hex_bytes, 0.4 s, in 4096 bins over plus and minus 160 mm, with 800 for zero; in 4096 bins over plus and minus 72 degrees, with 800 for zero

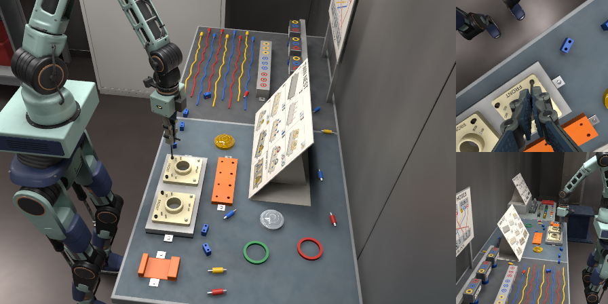R -138 870 943, -1 100 0, 43 0 90, 4. Base. Camera 1001, 3 70 71, 100 -4 0

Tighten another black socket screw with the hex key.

7F881A80F7FE7F6DB5FFF800800800
